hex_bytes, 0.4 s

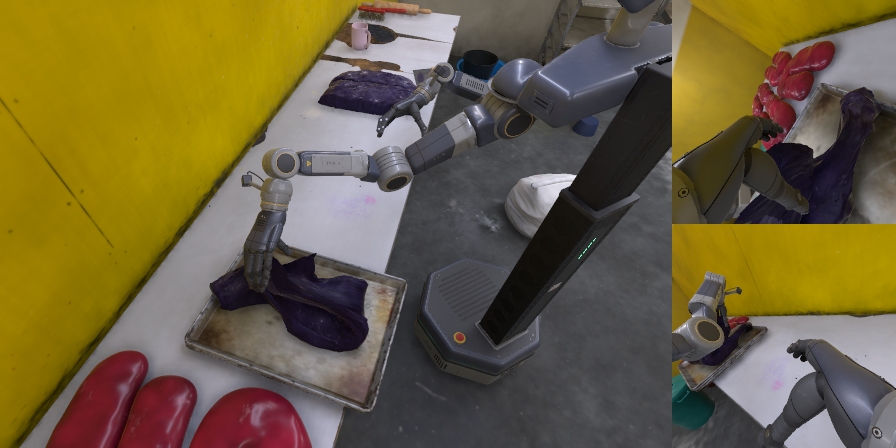R 201 696 961, -7 57 -82, -100 -5 5, 96, tips 16 -20 118, 21 114 120, 4 114 121, -13 115 117, -28 112 97. L -152 708 478, 22 94 -26, 55 10 83, 96, tips 15 12 123, 21 -106 124, 4 -107 126, -12 -106 122, -28 -104 102. Camera 872, 0 76 65, 100 1 0

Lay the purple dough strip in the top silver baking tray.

80080080080080080000080080080080080080080080080080080080080080080093A7C2796922AD2644000800800800800800800800800800800800800800800800
